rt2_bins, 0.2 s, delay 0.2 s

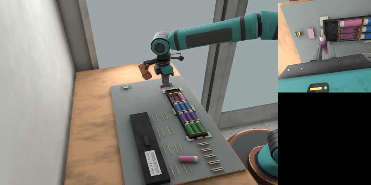R 453 -467 65, -12 0 -99, 21 98 -2, 18. Camera 993 235 648, -39 -71 -58, -86 51 -6

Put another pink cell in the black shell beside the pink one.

0 128 145 128 142 134 196 221
